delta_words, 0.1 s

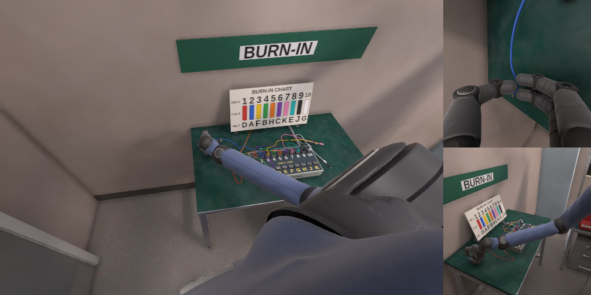R -91 916 795, -7 75 66, 15 67 -73, 0, tips 0 -12 158, 15 7 159, -15 9 160. Base. Head -35 50. Camera 952, 0 77 64, 100 0 0

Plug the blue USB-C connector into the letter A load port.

R down 1 near 1 open 12t500492501i500510500m500509501 E501500
